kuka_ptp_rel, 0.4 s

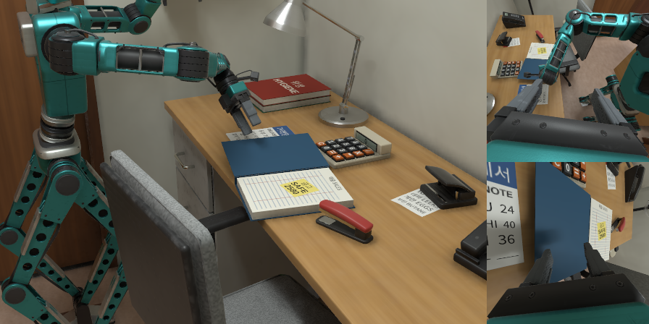R joints 85 26 -105 86 -126 103 53, 530 -236 840, 24 -65 -73, 9 -73 68, 61. L joints 76 18 -26 90 104 -106 149, 425 36 1170, -15 -75 -64, -96 26 -7, 94. Torso joints 144. Camera -98 -1781 1522, 33 84 -43, 93 -37 -2

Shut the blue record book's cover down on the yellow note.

R: PTP_REL {A1 -6.62, A2 -15.36, A3 -2.32, A4 -19.57, A5 -2.98, A6 3.22, A7 8.82}
L: PTP_REL {A1 0.03, A2 -0.04, A3 -0.04, A4 0.07, A5 -0.03, A6 0.03, A7 0.09}
